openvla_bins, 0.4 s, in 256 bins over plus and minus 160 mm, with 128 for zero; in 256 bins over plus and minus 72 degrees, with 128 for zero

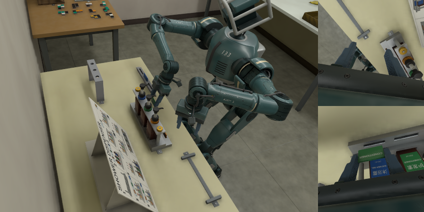R -25 -31 1351, -40 74 54, 39 67 -63, 55. L 113 88 1028, -9 72 69, -91 -33 23, 63. Base. Camera 995, 9 -72 -69

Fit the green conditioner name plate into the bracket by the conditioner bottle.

142 177 93 128 128 128 113 128 128 128 128 128 128 145 128 128 128
